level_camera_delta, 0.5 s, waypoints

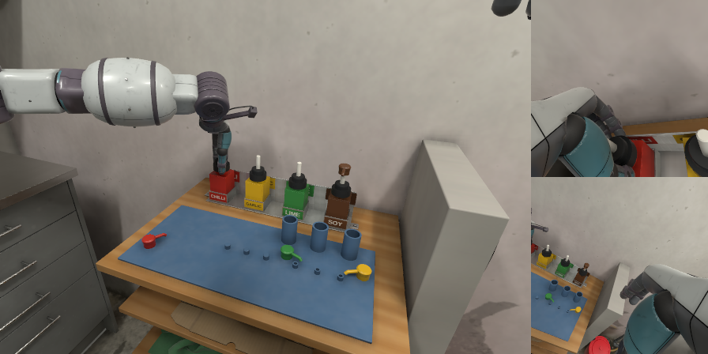R 174 -37 209, 0 100 0, 46 0 89, 119, tips 21 -14 152, 30 130 154, 6 130 155. L -126 350 797, -2 100 0, 16 0 -99, 41, tips 22 -24 153, 30 -87 155, 6 -85 154. Camera 472, 1 44 90, 100 -2 0

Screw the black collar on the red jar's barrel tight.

R501500500500500500500t500500500i500500500 L500499497499600498485t502474494i499517496m501510497
